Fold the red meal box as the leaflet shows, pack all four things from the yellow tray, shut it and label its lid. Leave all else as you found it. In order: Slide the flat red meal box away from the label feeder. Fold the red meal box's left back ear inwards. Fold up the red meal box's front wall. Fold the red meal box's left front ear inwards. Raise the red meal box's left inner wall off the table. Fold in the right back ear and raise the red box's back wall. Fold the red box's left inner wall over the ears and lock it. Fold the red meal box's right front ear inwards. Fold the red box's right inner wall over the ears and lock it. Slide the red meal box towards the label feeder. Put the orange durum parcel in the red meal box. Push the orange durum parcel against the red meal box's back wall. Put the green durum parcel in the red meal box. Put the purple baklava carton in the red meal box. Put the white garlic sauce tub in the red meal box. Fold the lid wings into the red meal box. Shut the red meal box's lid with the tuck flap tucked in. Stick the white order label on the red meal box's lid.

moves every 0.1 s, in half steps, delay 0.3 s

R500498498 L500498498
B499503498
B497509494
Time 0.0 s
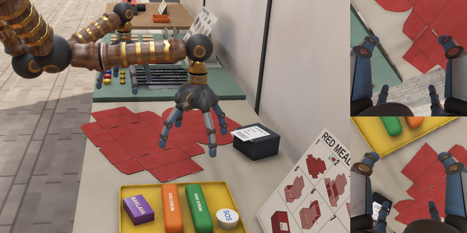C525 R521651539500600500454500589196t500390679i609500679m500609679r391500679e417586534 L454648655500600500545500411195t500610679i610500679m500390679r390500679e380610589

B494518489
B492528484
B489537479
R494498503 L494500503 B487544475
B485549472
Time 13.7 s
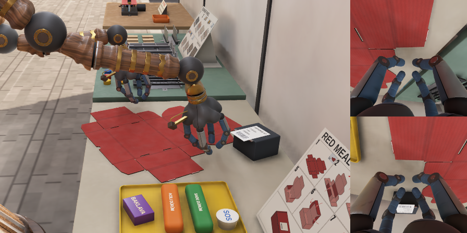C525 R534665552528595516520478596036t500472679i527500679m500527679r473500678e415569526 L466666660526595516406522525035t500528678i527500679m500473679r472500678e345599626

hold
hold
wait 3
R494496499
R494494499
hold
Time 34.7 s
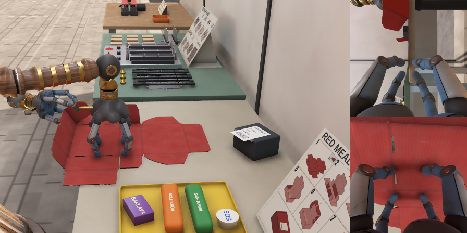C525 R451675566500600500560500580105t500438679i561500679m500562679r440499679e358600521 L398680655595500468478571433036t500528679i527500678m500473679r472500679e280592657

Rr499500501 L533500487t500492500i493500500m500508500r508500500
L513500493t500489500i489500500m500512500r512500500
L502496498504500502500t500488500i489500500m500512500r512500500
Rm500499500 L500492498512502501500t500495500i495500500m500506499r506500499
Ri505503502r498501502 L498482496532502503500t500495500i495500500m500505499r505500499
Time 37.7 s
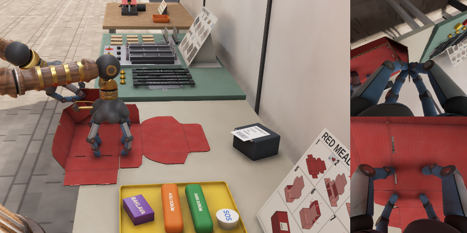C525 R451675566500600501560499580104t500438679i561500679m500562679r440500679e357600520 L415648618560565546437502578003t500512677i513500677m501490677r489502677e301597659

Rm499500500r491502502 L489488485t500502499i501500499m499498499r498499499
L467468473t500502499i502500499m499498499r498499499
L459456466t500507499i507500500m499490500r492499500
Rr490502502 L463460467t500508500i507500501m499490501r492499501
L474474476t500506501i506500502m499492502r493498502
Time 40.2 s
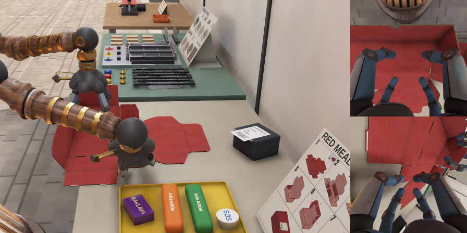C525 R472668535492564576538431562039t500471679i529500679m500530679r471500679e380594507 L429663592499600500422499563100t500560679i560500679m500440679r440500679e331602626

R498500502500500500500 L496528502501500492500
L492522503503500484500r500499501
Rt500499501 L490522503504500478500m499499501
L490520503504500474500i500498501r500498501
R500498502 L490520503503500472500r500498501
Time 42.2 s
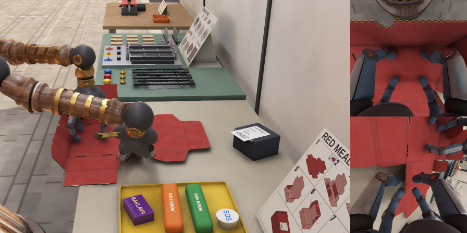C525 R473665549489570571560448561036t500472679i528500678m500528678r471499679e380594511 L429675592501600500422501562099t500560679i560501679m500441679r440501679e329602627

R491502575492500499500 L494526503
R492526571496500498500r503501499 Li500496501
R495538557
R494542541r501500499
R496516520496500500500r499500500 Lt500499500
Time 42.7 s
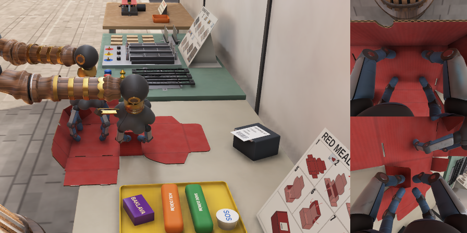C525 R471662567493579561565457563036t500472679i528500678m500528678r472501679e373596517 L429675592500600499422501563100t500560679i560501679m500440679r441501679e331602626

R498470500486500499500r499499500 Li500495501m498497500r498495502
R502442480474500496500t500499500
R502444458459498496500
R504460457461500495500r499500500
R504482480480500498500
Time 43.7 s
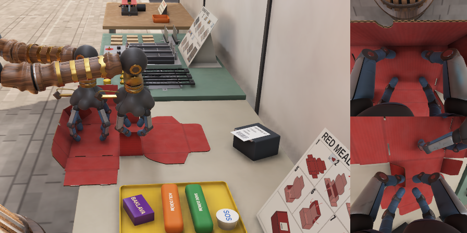C525 R471658566496593536563474573037t500472679i528500678m500528678r472500679e372596520 L429675592500600500422500563100t500559679i560500679m500439679r441500679e331602626

R502502500 Lt500501500
hold
Li499495501m499500500
Lr496495502
hold
R500500496496500500500
R502504478476500498500
R505508461456500498500
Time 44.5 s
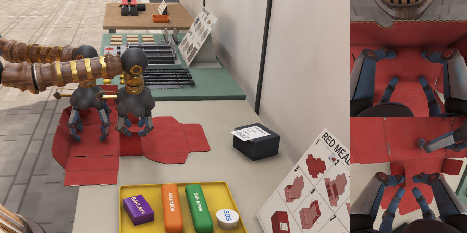C525 R472658566496593536563474573037t500472679i528500678m500528678r472500679e373596520 L429675592500600500422501563101t500560679i560500679m500440679r441500679e330602626

R505518471453498512500
R509528487461496530500t500502500i499500500m500499500r502500500 Lm500501501
R510526495473496531500t500507500i494500500m500494500r507500500
R504516498484498522500t500512500i489500500m500489500r512500500
R500506500491500511500t500512500i489500500m500488500r512500500 Li499495502
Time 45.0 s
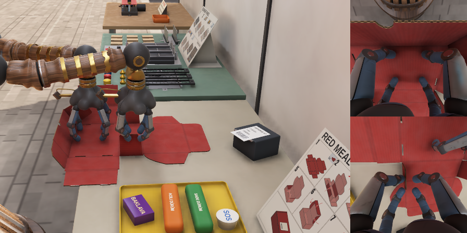C525 R472661560493599512563495577037t500472679i528500678m500528678r472500679e377594523 L429675592500600500422501563101t500560679i560500679m499439679r440500679e331602626

R498498500t500504499i493500499m500493499r506500499 Lt500499500r495495502
R494496499499500494500t500509495i488500494m500488494r513500493
R490494499503500488500t500516491i478500487m500479487r523500486 Li499494501m500501500r495494502
R480492498504500478500t500516492i479500487m500479487r522500487
R472484497503500466500t500514492i480499487m499480487r520501487
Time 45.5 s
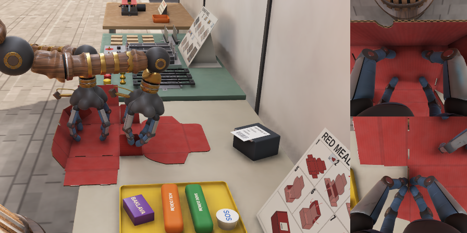C525 R473665558475597497561518578013t500484679i517500679m500517679r484500679e392587528 L429675592501600499422501563101t500560679i560500679m500440679r441500679e330602627

R464482497504500459500t500515491i478498486m499477485r523500485
R460486498504500457500t500516490i476498484m499475483r525500483
R455488496504500455500t500517489i475498483m499473482r526500482 Lm500501500
R447492495504500457500t500516489i476498483m499474482r525500482 Lr494494502
R439496495505500465500i477498484m499475483r524500483
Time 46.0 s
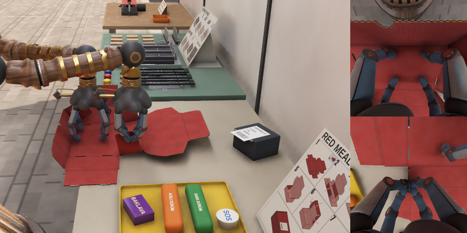C525 R468662558501600500563500578004t500489677i512501676m500513676r489500676e370597522 L429675592500600500422501563100t500559679i560500679m500440679r441500679e330602626

R435504496504500478500t500515490i478498485m499477484r523501484
R437514496501500488500m499478485r522501485 Li499494501m499501500
R442524497499500494500t500518488i474497481m499474481r527502481
R445534497t500518487i473496480m499473480r527503480 Lr494497502
R462538497499498514500m499473481 Lm499499500r495498502
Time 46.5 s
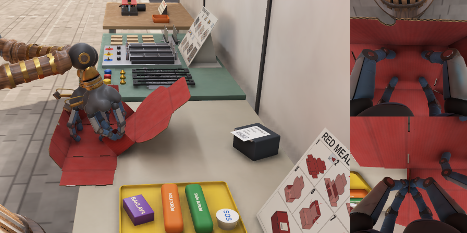C525 R456660556535594504559475577003t500489677i512502676m500512676r489499676e336602513 L429675592500600500422500563099t500559679i560500679m501441679r441499679e331602626

R484538501499498532500 Li500495501r496499502
R502534502496500543500m499474482r527504481 L496514504m499499500r496500502
R510532503496500545500t500518488i474495481 L495500507i501498502m500499500r497501502
R510524501497498536500i473498480m499474481r527502480 L493460509r498502501
R504520500498498524500 L489406509i502501501r500503501
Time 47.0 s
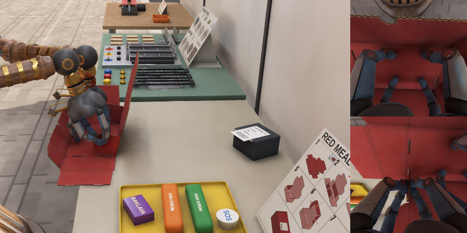C525 R445665555530595503560479577002t500490676i511502676m500511675r490498676e329602511 L429675592501600500422500563099t500559679i558497678m500441679r438496679e331602626

R498514498497500514500 L483378510500502500500i500504499r503503499
Rr527502481 L477384514500506498500i500505499r504502499
L470414525495520492500i500504499
R494514499500500504500 L457452538490542483500r502501499e431504557
R494514499 L448478547488556475500
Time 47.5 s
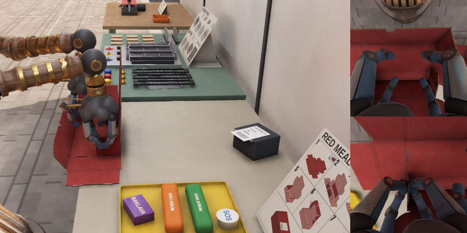C525 R446668556506600501563496578002t500489676i511502676m501511675r490498675e346602516 L427658594501600500422501563100t500559679i560496680m500440679r437498680e329602628

L446486551486562473500
L447488553486560473500
L446490551486560473500
L448490551485560471500
L448490551485560471500e411458580
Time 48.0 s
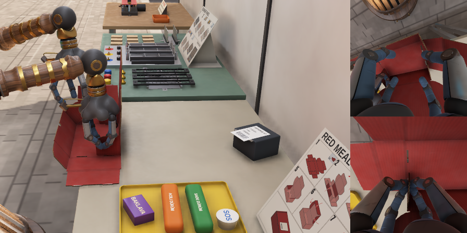C525 R446668556506600501563496578002t500489676i511502676m501511675r490498675e346602516 L417645604516598487455519587100t500559679i560500679m500440679r440500679e309602643

L453494555486556473500e425454575
L459496562484552475500
L475502581484528477500
L496510605484494483500
L504514608485478489500
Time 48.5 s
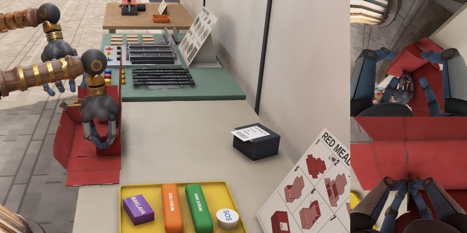C525 R446668556506600501563496578002t500489676i511502676m501511675r490498675e346602516 L403642617526589462515535592100t500559679i560500679m500440679r440500679e284592665

L506512590487480491500
L505508558491486495500
L502502522
hold
hold
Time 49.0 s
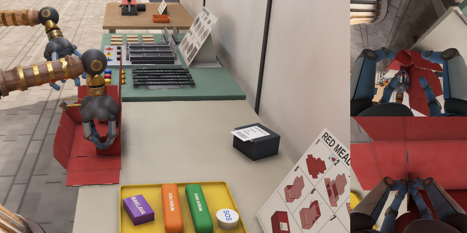C525 R446668556506600501563496578002t500489676i511502676m501511675r490498675e346602516 L402644643538578450523545587100t500559679i560500679m500440679r440500679e271584669

L500506496
L506540497502498498500
L513572493500498498500
L513562469498498498500
L511534443496498496500
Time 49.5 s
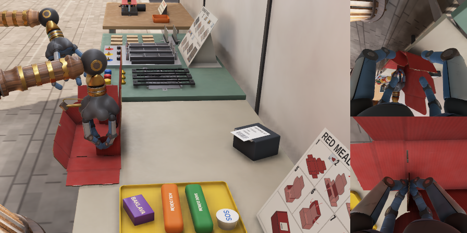C525 R446668556506600501563496578002t500489676i511502676m501511675r490498675e346602516 L402645646540577450521546586100t500559679i560500679m500440679r440500679e271584669

L507512425495498494500
Rr527502480 L504500417493500495500
L506498415493500495500
Ri474498481 L506500415493500493500r500499500
L509498419491500493500
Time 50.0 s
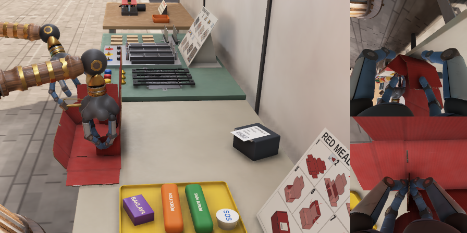C525 R446668556506600501563496578002t500489676i511502676m501511675r490498675e346602516 L406657635543574448521548585100t500559679i560500679m500440679r440501679e273587664

Rm500474482 L511496427491500493500
L523490448491502493500
R496512498499500506500 L531486467491500495500
R498508498499500508500 L532486479496486498500r501499500
R502504500499500510500 L528490481502472502500r501499500
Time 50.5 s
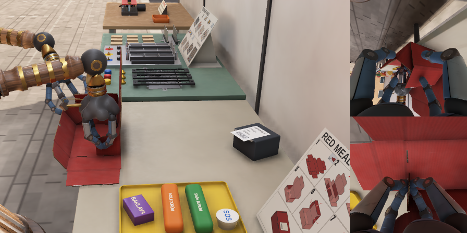C525 R446668556506600501563496578002t500489676i511502676m501511675r490498675e346602516 L409657613548567443524553582100t500559679i560500679m500440679r440501679e273589660

R502502500 L524494482507462505500
R500502498 L523496484509456511500
Rm500474481 L523498484514460519500i498499499
L523502486516470527500
L523506490521484536500
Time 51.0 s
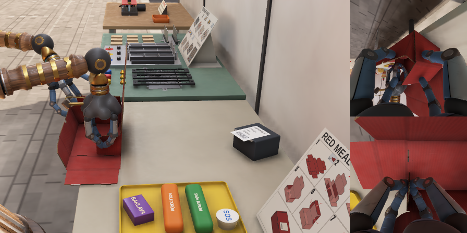C525 R447668556502600500563498578002t500489676i511502676m501511675r490498675e349602517 L417654608558566452509553584101t500561679i561500679m500440679r440499679e274591653

L521508490524494544500t500497500i498499500r500501500
L517512490524500548500t500498500m500501500r502501500
R496506500500498504500t500514491i480498487m500480487r521502486 L513514491524502548500t500495499i494499499m500506499r506501499
Rt500505497i493499496m500493496r508501496 L511516493524502548500t500492499i491499499m500509499r508501499
R492508501t500499500i501500500m500501500r499500500 L509518493525502550500t500493499i493500499m500507499r505500500
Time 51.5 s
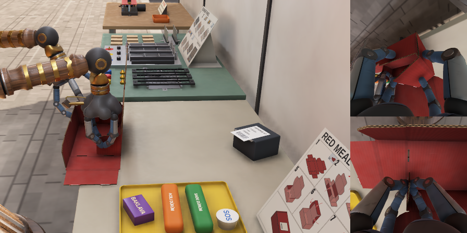C525 R447667556502600500563499578002t500489676i511502676m500511675r490498675e349602517 L422656606545587478476535591102t500562679i560501678m500440679r440499679e289598639

R486512499t500499500i501500500m500501500 L507518493525502550500t500495499i497501500m500503500r503500500
R478520498t500499499i502499499m500501499r499500499 L505520493522502548500t500496499i500501500m500499500r499501501
R472526497t500498499i502499499m501501499r499500499 L501526494515502535500t500497499i501501500m500497500r496502501
R472530497500498502500t500494500i506499500m501505500r495500500 L498534498508502519500i502500501m500496501
R478532498t500487501i515498502m500513502r485501501 L490544501500500502500t500497499r496502501
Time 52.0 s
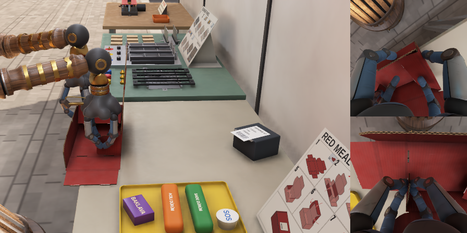C525 R446668556501600500563499578007t500487677i513502676m500513676r487498676e349602516 L424661605503600500470501595093t500560679i556500678m500448678r447498677e322603630

R488536499t500483502i518499503m500518503r480502502 L488546503495500490500t500498500m500497500
R496536500r485502503 L490532503493500491500i501499500m500498500
R496544500t500487503i511499503m500512503r489501503 L496514504
R496544498t500486506i513500505m500514505r489502505 L497508516r498502501
Rt500484507i515500506m499516506r487503506 L499506528500498500500
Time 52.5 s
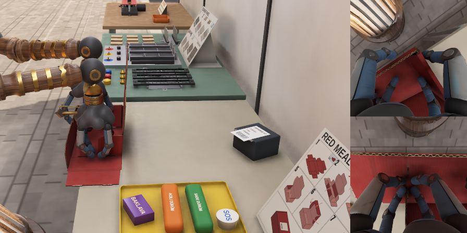C525 R440676555500600500562500579025t500478675i523501676m500522676r476499676e344602515 L424670604490599506472492596097t500560678i558501679m500444679r445498678e330602628

Rt500482508i517501507m499518507r485503507 L499504530i501500500m500497500r496503501
Rt500480509i519501508m499519508r483504508 L499502528r494505501
Rt500484508i515501507m499515507r486503507 L497500530r491508502
Rt500492505i505501504m499505504r494503504 L497498532r490512502
R493544495t500496503i500501501m500500501r499502501 L498500526r489517502
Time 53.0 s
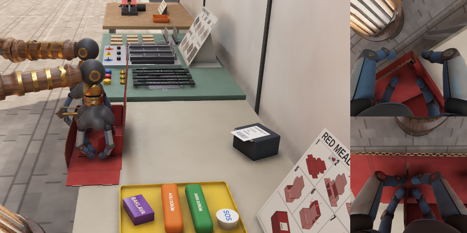C525 R441677555500600500562500578030t500476673i525499674m500525674r475498674e345602515 L423672608493600504472495596098t500559679i559500679m500442678r446491677e327602629

L500500522r488522502
Lr487525502
Rt500496503i499501501m500498501r501502501 Lr487527502
Rt500498502i497501500m500496500r502502500 Lr486530502
Rr503502500 Lr485532502
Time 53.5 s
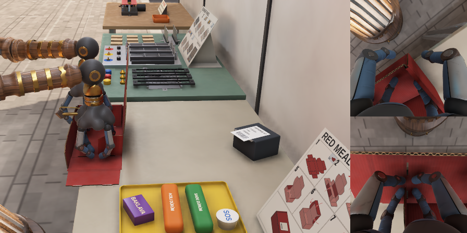C525 R441677555500600501562499578031t500476673i526499674m500526674r474498674e345602515 L422672611493600504476495597100t500559679i559500679m500440678r445481677e326602630

Rt500495504r500501502 Lr486531501
Ri503499503m499502503 Lr487529501
Rt500491506i505499504m499505504r495499504 Lr488528500
Ri507499505m499507505r493499505 Lr488528500
Rt500489507i508499505m499508505r492499505 Lr488528499
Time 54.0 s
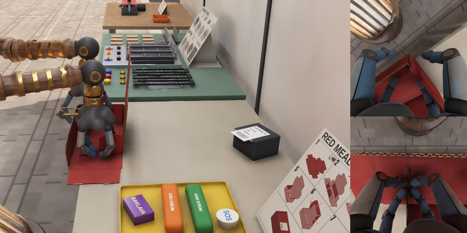C525 R441677556500600500562499578020t500481670i520501671m501520671r479501671e345602516 L422672612493600504476495597100t500559679i559500679m500440678r441491678e326602630

Ri510499506m499509506r491499506 Lr488529499
Rt500488507m499510506r490499506 Lr489530498
Ri511499506m499511506r489499506 Lr489530498
Rt500487508i512499507
Rm499512507r488499507 Lr491525498
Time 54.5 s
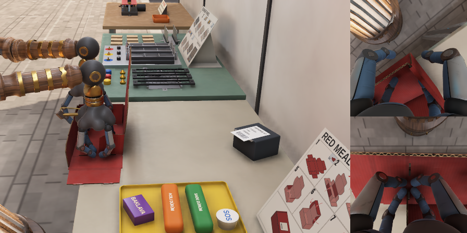C525 R441677556501600501562499578020t500481671i520501672m501520672r479501672e345602516 L422672612493600504477494597100t500559679i559500679m500440678r440497679e326602630

L502498520r492524498
Ri513498507 L502498522
Rt500486508m499513507 L500498526r493522497
L501498530r494522497
L501498532r494521497
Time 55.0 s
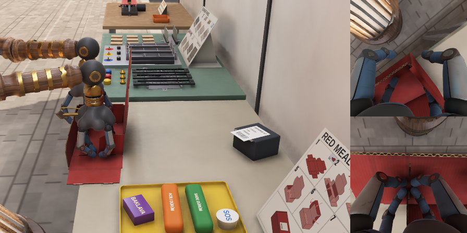C525 R441677556500600501562499579020t500481671i520502672m501520672r479501672e345602516 L422672612492600504477494597100t500559679i559500679m500440678r437503680e326602630

Ri509498506m499509506 L501498530r495520497
Rt500489506 L500498526r495519497
Rm497506504 L500498522r495519497
L500496520r496518498
L502496518r496518498
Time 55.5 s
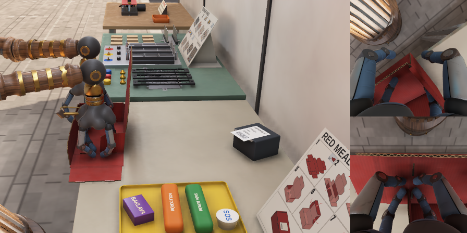C525 R441677557501600501562498579030t500477673i526504674m503526674r476501674e346602516 L422672615492600504477494597100t500559679i559500679m500440678r438503680e325602630

Lr497518498
Lr497518498
hold
L500498504r497517498
L503500484
L502478478
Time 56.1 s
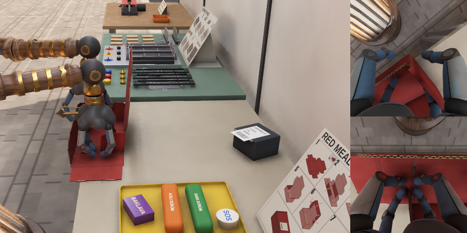C525 R441676557501600502562498579032t500477674i527506675m504528675r475501675e345602516 L422672616492600505477494597100t500559679i559500679m500440678r439502679e325602630

L501440488r499513498
L500414498r500509499
L500406502r501506499
L504418504493504495500r501505500
L512444503483522488500r501501500
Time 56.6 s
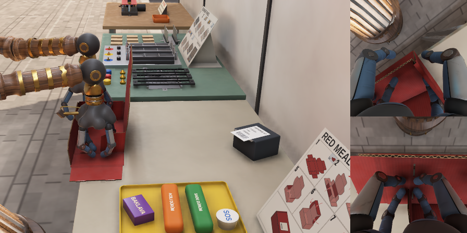C525 R441676557501600502561498579032t500476674i527505675m504528675r475500675e345602516 L422667613492600504474494596100t500559679i559500679m500440678r437512678e326602630

L516468503472538480500r502488501
L520480502464548477500r502485501
L524486504459552474500
L526488504459554474500r501494500
L526490504459554474500
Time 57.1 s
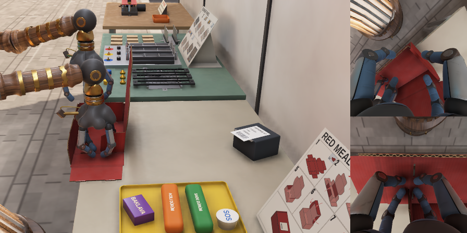C525 R441676557501600502561498579032t500476674i527505675m504528675r475500675e345602516 L424649613501600492489508599100t500559679i559500679m500440678r439513678e324602631

L528490501459554472500
L526492502463548473500
L522492502470540479500
L516494501479528486500
hold
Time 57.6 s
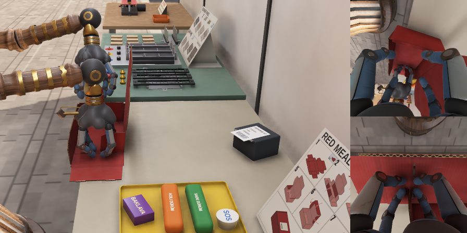C525 R441676557501600502561498579032t500476674i527505675m504528675r475500675e345602516 L431645613510587451544540580100t500559679i559500679m500440678r440500679e324602633

hold
L500500496500500500500
hold
hold
hold
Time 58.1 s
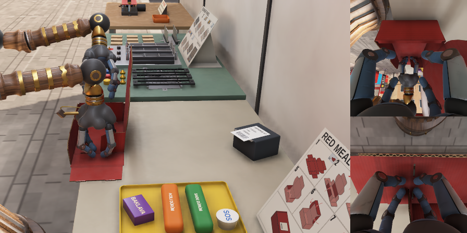C525 R441676557501600502561498579032t500476674i527505675m504528675r475500675e345602516 L435643613507576436565546561100t500559679i559500679m500440678r440500679e330602633

hold
L502502496
hold
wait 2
L505528489
L506554481
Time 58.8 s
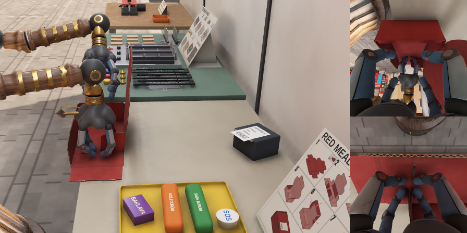C525 R441676557501600502561498579032t500476674i527505675m504528675r475500675e345602516 L435644613507576436565546561100t500559679i559500679m500440678r440500679e330602633

L504552482
L503540488502500500500
L501540486i503504501
L500546482t500502500i505505501
L498544482t500505501i506506502
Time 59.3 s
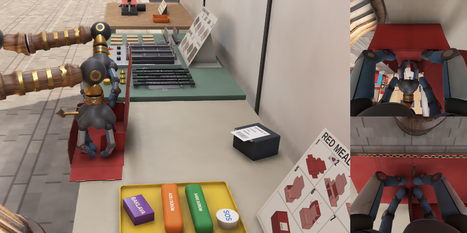C525 R441676557501600502561498579032t500476674i527505675m504528675r475500675e345602516 L436652611506577436564546561099t500559679i556495678m500440678r440500679e330602633

L497538484t500507502i508509503
Rm496504503 L495528490t500509502i511513503
L495514494t500510502i513514503
L496478504t500510502i513514502
L497444512t500508501i514513502
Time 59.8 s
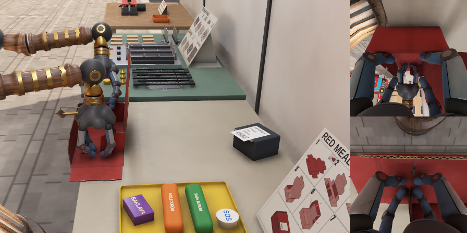C525 R441676557501600502561498579032t500477674i527506675m504528675r475501675e346602516 L436654610506580440564543564095t500554678i553489678m500440678r440500679e332602633

L499442512t500501500i512513500
L500462504t500496499i499500499
L502482498i494495499
L502494496i493493499
hold
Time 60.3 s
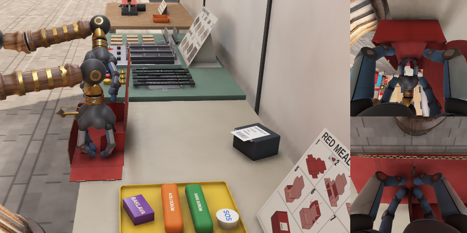C525 R441676557501600502561498579032t500476674i527505675m504528675r475500675e345602515 L436645611507577437564545562104t500564679i567507680m500440678r440500679e330602633

Lt500499500
L500500498504500502500
L499502506526500504500
L499504514551500505500
L500512518567500506500
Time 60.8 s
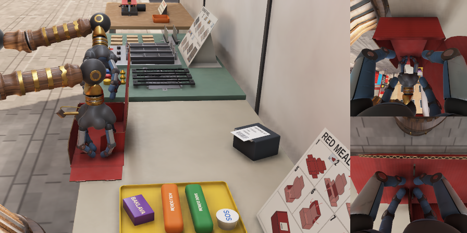C525 R441676557501600502561498579032t500476674i527505675m504528675r475500675e345602516 L436643611507577436565545561101t500560679i560500679m500440678r440500679e331602633

R491544485 L500522522575502507500
R491536489 L502530526577502507500
R491526493 L501540528569500508500
R492510499 L499558528543500504500
R494494503 L497576528516500501500
